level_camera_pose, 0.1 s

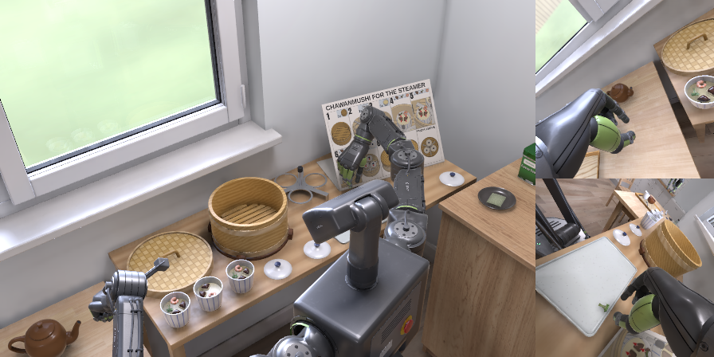R 224 1196 1559, -2 100 -1, -68 -2 -73, 13, tips 15 26 124, 15 65 126, 6 43 73, -10 40 65, -21 39 59. L -396 1071 903, 0 100 0, 76 0 -65, 7, tips 15 -31 124, 15 -62 126, 7 -44 74, -10 -40 66, -21 -39 59. Base. Camera 1263, -3 60 80, 100 5 0
R556799640498600499432498427013t500500500i500500500m500500500r500500500l500500500 L401768476500600500576500435007t500500500i500500500m500500500r500500500l500500500 B500500500

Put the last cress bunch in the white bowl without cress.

R557804640499600499434499425012i500498500r500500501 Li499500499r500500499l499500500
